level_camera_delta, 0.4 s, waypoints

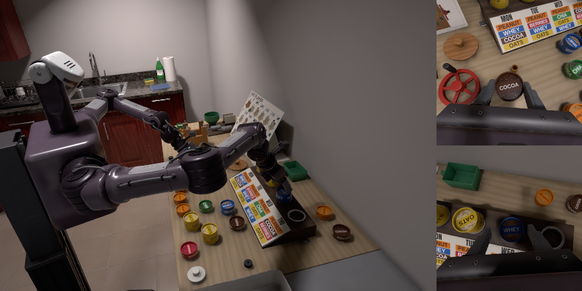R 193 615 861, 44 86 24, 48 0 -88, 71. L -123 660 1093, 62 77 -18, -27 -1 -96, 55. Base. Camera 735, -3 45 89, 100 7 0

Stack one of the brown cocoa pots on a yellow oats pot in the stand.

R402501500500486500500 L638444487501493500495 B500500500
